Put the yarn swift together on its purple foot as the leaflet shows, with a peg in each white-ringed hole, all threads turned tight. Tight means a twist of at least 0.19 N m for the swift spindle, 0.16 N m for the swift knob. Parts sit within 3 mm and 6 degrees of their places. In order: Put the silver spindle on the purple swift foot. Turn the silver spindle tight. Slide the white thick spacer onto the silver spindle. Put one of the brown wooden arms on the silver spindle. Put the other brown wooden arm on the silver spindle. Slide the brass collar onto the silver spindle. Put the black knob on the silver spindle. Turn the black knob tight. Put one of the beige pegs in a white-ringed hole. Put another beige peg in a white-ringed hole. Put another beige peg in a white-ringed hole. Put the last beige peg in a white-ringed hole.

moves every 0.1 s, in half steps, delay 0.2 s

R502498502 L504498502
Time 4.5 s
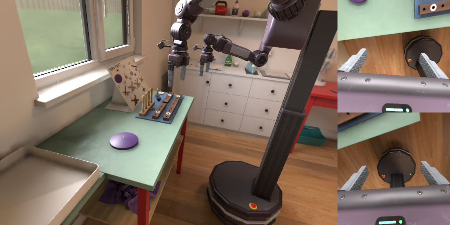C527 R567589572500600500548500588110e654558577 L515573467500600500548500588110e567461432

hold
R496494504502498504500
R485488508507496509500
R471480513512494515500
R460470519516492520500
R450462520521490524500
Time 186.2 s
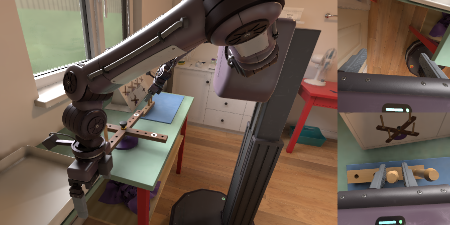C527 R475629543452587512525500597032e562526569 L462609341500600500517500599110e523498324

hold
hold
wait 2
R502480499
R500462496
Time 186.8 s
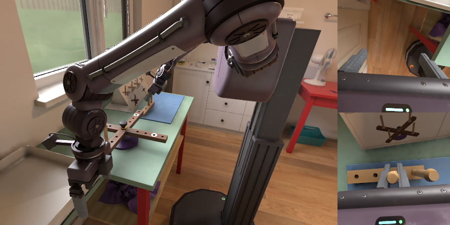C527 R475629543452587512525500597013e562526569 L462609341500600500517500599110e523498324

R498448480500498500500
R495440457500494500500
R488448433500490500500e468486495
R482460414500486500500e442484491
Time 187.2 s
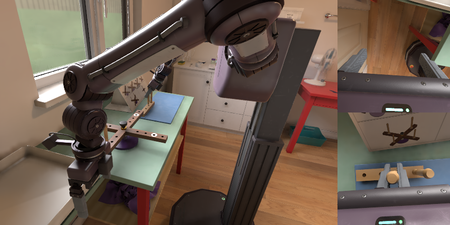C527 R474618538451587511523500597013e564524570 L462609341500600500517500599110e523498324

R482466405500486500500e434482479
R484466404500486500500
R484466404500486500500
R483466407500486500500
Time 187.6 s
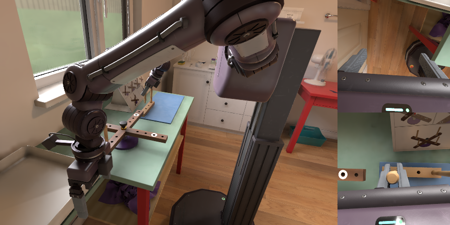C527 R470611520450586507514500599013e554521567 L462609341500600500517500599110e522498324

R484468408500486500500e426486461
R485472410500486500500e430482456
R485480415500486500500e436488455
R486490425500488500500e444494456
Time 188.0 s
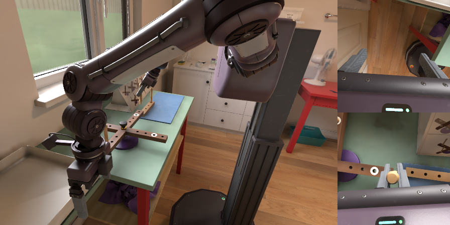C527 R466604499450586502503500600013e539518560 L462609341500600500517500599110e523498324

R494506451500492500500
R498516476498496501500
R501512493
hold
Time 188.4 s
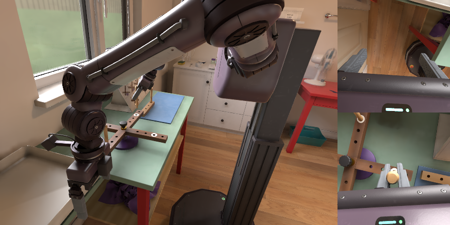C527 R463604485450587498495500600013e527517551 L462609341500600500517500599110e523498324

hold
hold
R501516502
R499530503
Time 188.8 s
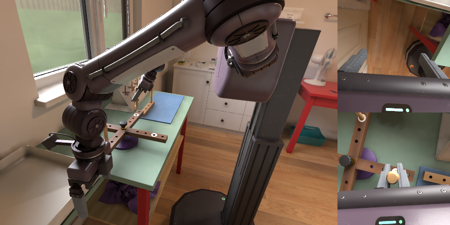C527 R463605485450586497495500600013e527517551 L462609341500600500517500599110e523498324

R500532504
R502530504
R503524501
R503520501
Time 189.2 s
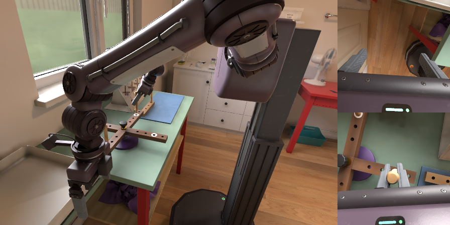C527 R463611485450587498495500600013e526520550 L462609341500600500517500599110e523498324

R503520501e493506495
R504522503
R501512502
hold
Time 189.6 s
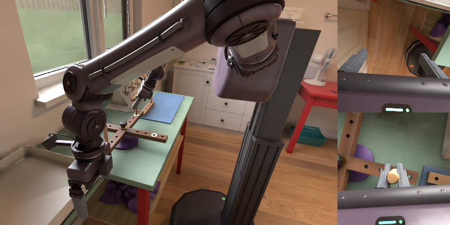C527 R463617485450586498495500600013e525523550 L462609341500600500517500599110e523498324

hold
hold
hold
R504498503
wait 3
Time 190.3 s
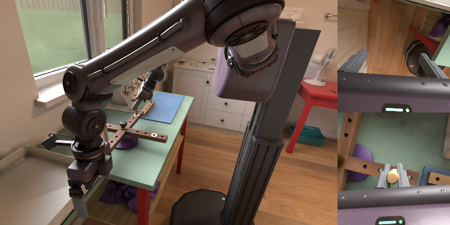C527 R463618485450587497495500600013e525523550 L462609341500600500517500599110e523498324

R503500501500500500519
hold
hold
hold
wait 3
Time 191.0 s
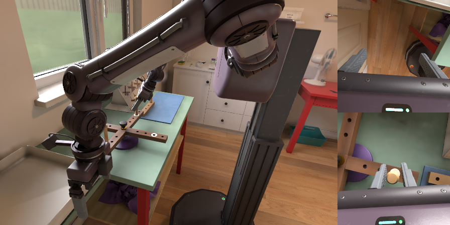C527 R463618485450587497495500600032e525524550 L462609341500600500517500599110e523498324

hold
R511484503
R521466505
R531448503
R540434506e518466515
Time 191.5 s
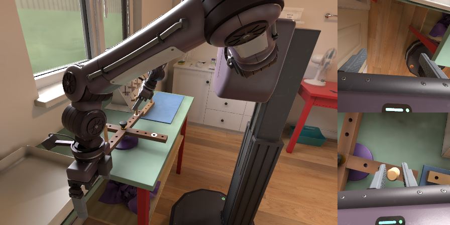C527 R465614485450587497495500600032e527522551 L462609341500600500517500599110e523498324

R545430512e524464519
R546430521500502500500e533466523
R545438539500506500500
R543448561500510500500
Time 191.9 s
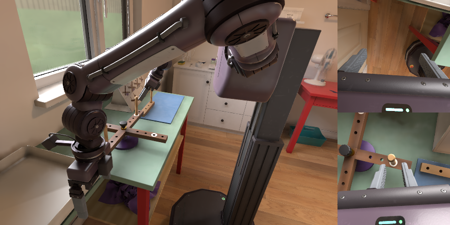C527 R473601487450586497495500600032e531516555 L462609341500600500517500599110e523497324

R540468581500512500500
R533486594500512500500
R532496599500512500500
R532498599502514499500
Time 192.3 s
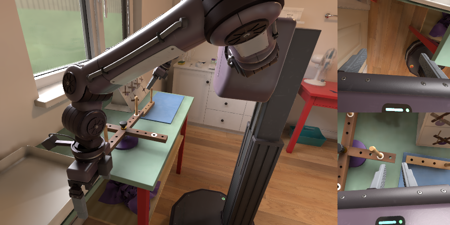C527 R482592501449586501503500600032e547513564 L462609341500600500517500599110e522497324

R532500596502514499500
R531502597500514500500
R531508597500514500500
R529514594500512500500
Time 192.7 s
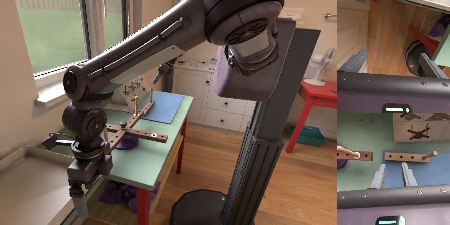C527 R488592523450586506513500599032e572519571 L462609341500600500517500599110e522497324

R526528588500512500500
R518540579500512500500e551520488
R501550559
R485554538501504502500
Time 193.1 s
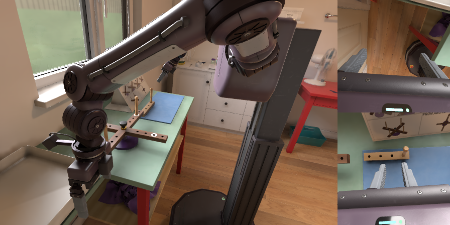C527 R494598546451587511523500597032e595526569 L462609341500600500517500599110e522497324

R483548519
R485532506
R494514501
R500502500500500500500
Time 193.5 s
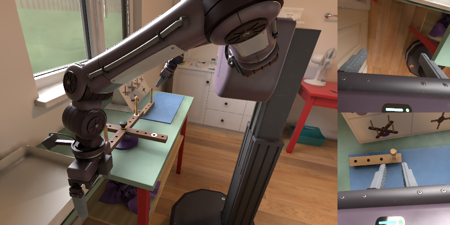C527 R490608552451586512525500597032e591525570 L462609341500600500517500599110e522497324

R504498498
hold
hold
hold
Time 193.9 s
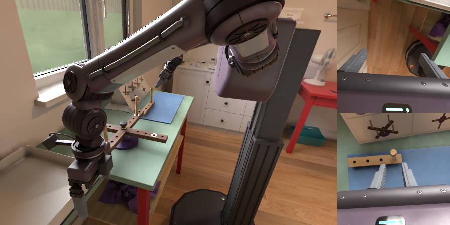C527 R490609552451587512525500597032e591525570 L462609341500600500517500599110e522497324

hold
R501498497
hold
hold
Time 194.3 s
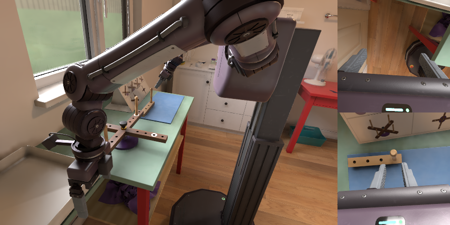C527 R490609551451587512525500597032e591525570 L462609341500600500517500599110e522497324

hold
R493514504
R483530507
R475542509
R472548511
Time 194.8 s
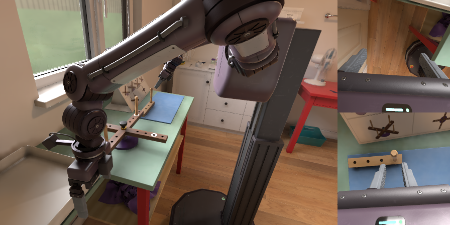C527 R488611552451587512525500597032e587525570 L462609341500600500517500599110e522497324

R474544510
R481538506
R484534504
R484530504
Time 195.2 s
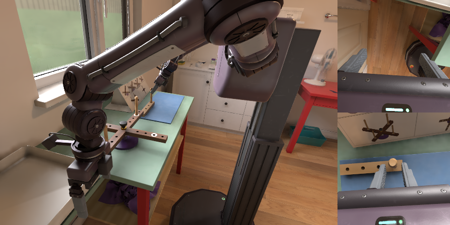C527 R482621554452587512525500597032e577524571 L462609341500600500517500599110e522497324

R487526505
R489522504
R494512501
R500502500
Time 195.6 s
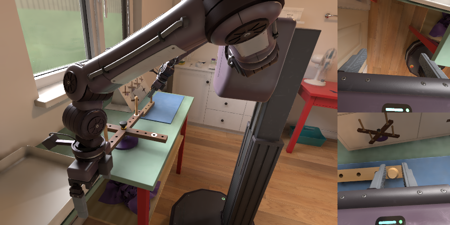C527 R478627555451587512525500597032e571525571 L462609341500600500517500599110e522497324

hold
R503498501500500500468
hold
hold
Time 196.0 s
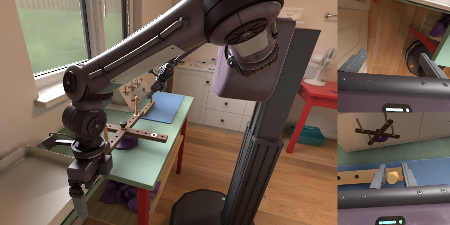C527 R477629555451587512525500597032e570525571 L462609341500600500517500599110e522497324

hold
hold
hold
hold
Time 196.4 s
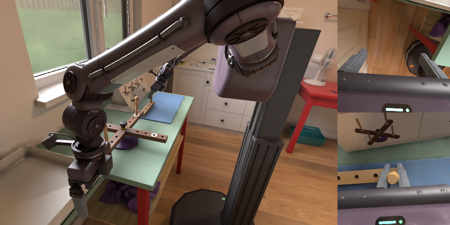C527 R477629555451587512525500597013e570525571 L462609341500600500517500599110e522497324

hold
R504482498
R503462494
R505450477500496500500
R506446453500492500500
R508458427500488500500
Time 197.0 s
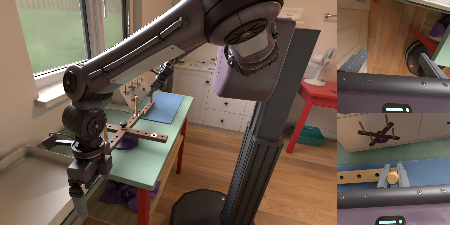C527 R478624554451586512525500597013e573524571 L462609341500600500517500599110e522497324

R508474407500484500500
R510482398500482500500
R510484398500482500500
R511482400500482500500
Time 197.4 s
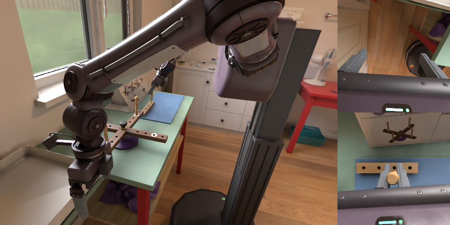C527 R479616539450586508516500599013e572524571 L462609341500600500517500599110e522497324

R513480399500482500500e441490489
R513482399500482500500
R511482400500482500500
R512482397500482500500
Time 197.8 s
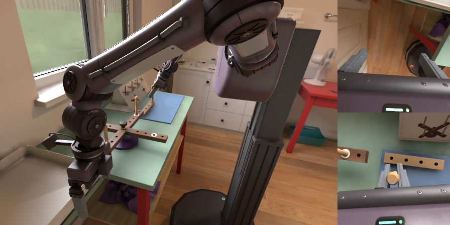C527 R481612516450586501502500600013e562523570 L462609341500600500517500599110e522498324

R511482400500482500500e416490464
R511482400500482500500e411490458
R511482400500482500500e412492448
R513482399499482498500e416490439
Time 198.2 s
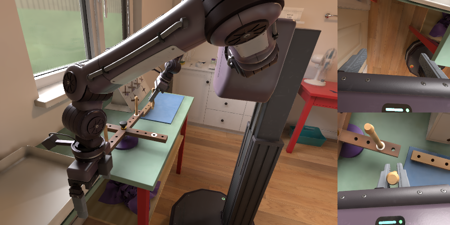C527 R484608491450586494486500599013e540521561 L462609341500600500517500599110e522497324

R512480402499482498500e419490435
R512480402500482500500e421492427
R512482402498482501500e429494425
R513484404498482501500e440494424
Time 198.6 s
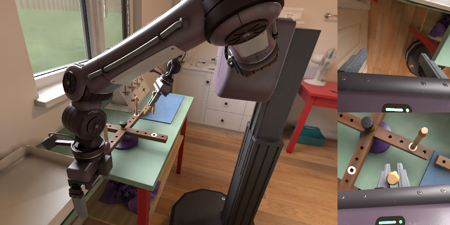C527 R486604468452587487473500596013e522519546 L462609341500600500517500599110e523498324

R513488408500482500500e448496422
R512496414500484500500
R511504425498486501500
R508514452498492501500
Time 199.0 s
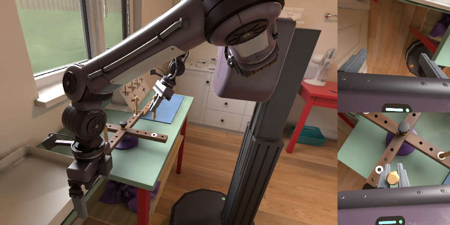C527 R489602447454587480460500592013e510518528 L462609341500600500517500599110e523498324

R505520479500496500500
R503514494
hold
hold
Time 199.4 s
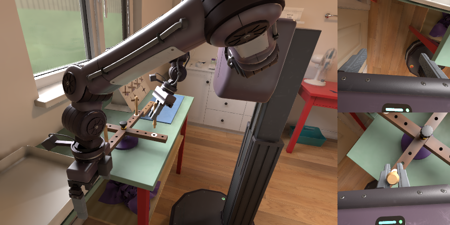C527 R490605437455587478455500589013e507521523 L462609341500600500517500599110e523498324

hold
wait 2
R504498503
R505498504
hold
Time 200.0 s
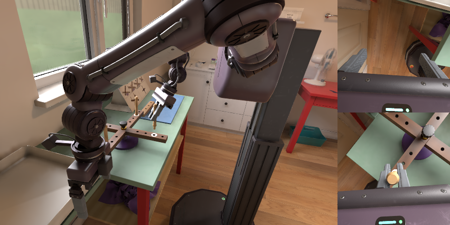C527 R490605437455587478455500589013e507521522 L462609341500600500517500599110e523498324

hold
hold
R501514502
R501530502
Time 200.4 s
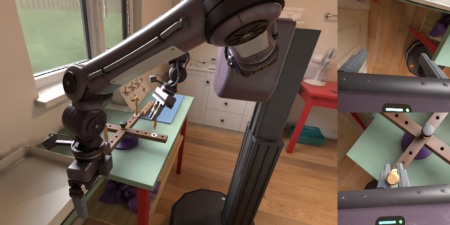C527 R490605438455587478455500589013e507521523 L462609341500600500517500599110e523498324

R501532502e499516498
R501526502e497510499
R503524501
R503522501
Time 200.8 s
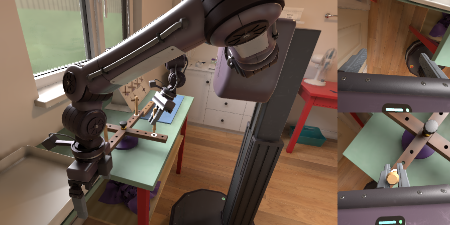C527 R490612438456587478455500589013e507524522 L462609341500600500517500599110e523497324

R504520503
R503518501
R501512502
hold
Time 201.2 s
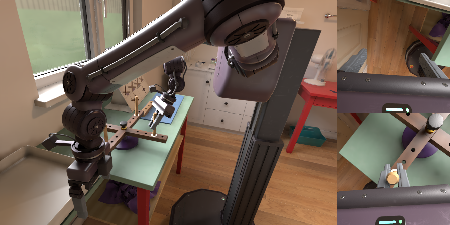C527 R490617438455587478455500589013e507528522 L462609341500600500517500599110e523497324

hold
hold
R504498503500500500519
hold
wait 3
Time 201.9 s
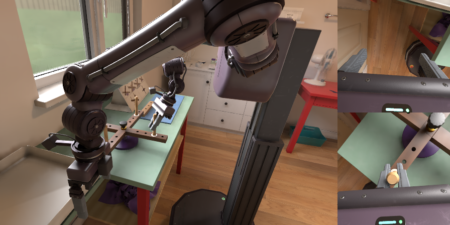C527 R490617438456587478455500589013e507528522 L462609341500600500517500599110e523497324

hold
hold
hold
R509484504
R518466508
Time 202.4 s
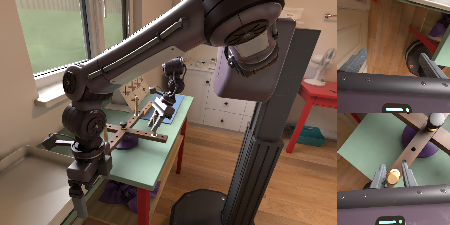C527 R490617438456587478455500589032e507528522 L462609341500600500517500599110e523497324

R528450514e502470508
R534438516500500500508e499460507
R534430516e504458507
R532426517500500500521e504456507
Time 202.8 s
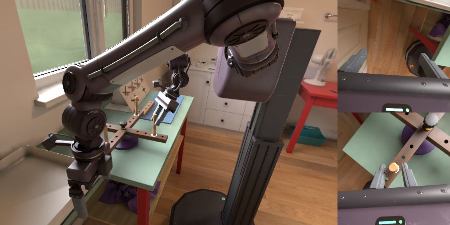C527 R495607440456587477455500589032e508522524 L462609341500600500517500599110e523497324

R529422516e507448505
R524424514501500502513e511436503
R518442508
R514460504e504490507
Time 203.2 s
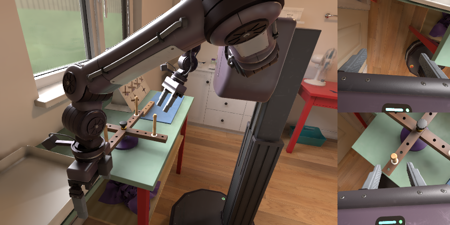C527 R500592443455587477454500589059e509513526 L462609341500600500517500599110e522497324

R506480503e499514507
hold
hold
R503498501
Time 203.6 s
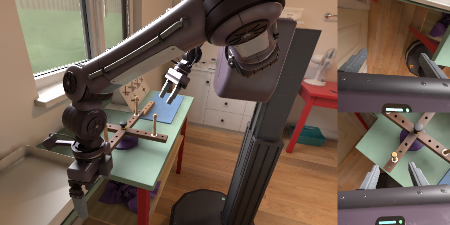C527 R502585444455586477455500589060e510509526 L462609341500600500517500599110e522497324

hold
hold
hold
hold
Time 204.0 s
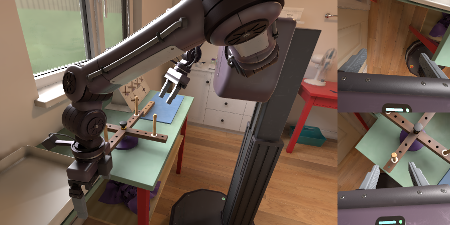C527 R502585444455586478455499589060e510509526 L462609341500600500517500599110e522497324

hold
hold
hold
hold
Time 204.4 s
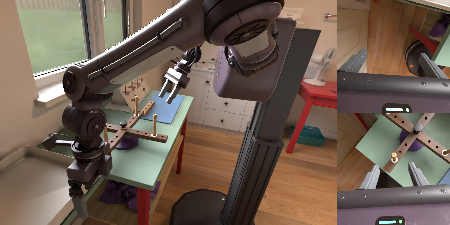C527 R502585444455586478454499589060e510509526 L462609341500600500517500599110e522497324

hold
hold
hold
hold
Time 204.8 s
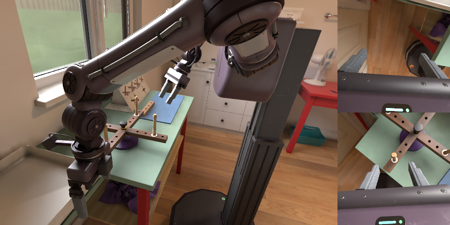C527 R502585444455586478455499589060e510509526 L462609341500600500517500599110e522497324

done
